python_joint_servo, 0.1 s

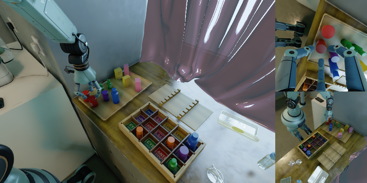R joints -25 14 120 -8 36 41, 347 169 88, 0 0 -100, 99 -17 0, 44, tips 0 -30 146, 26 15 146, -26 15 147. Torso joints 149. Base. Camera 102 -340 573, 55 48 -68, 64 -77 -3
arm.servo_j([-0.435, 0.247, 2.098, -0.144, 0.622, 0.717])
arm.gripper.move(0.044)
arm.move_thumb(0.000, -0.030, 0.146)
arm.move_index(0.026, 0.015, 0.146)
arm.move_middle(-0.026, 0.015, 0.147)
torso.move(0.149)
base.move(0.000, 0.000, 0.000)

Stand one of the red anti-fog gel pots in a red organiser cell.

arm.servo_j([-0.432, 0.258, 2.100, -0.145, 0.609, 0.715])
